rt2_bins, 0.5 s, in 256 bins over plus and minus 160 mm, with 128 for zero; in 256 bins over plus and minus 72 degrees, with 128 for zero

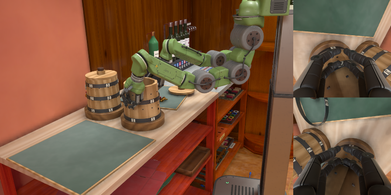R 562 171 152, 42 10 -90, -91 12 -41, 5, tips 18 -10 147, 18 11 146, -18 10 147, -18 -10 147. L 596 411 151, 37 -22 -90, 91 -13 40, 5, tips 19 10 146, 18 -10 147, -18 -10 146, -18 11 147. Base. Camera 88 1606 643, 31 -89 -34, -95 -32 -5

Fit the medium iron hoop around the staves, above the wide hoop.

0 128 130 122 128 128 128 244 128 128 128 128 128 128 128 128 128 128 128 127 128 126 121 128 128 128 246 128 128 128 128 128 128 128 128 128 128 128 128 128 128 128
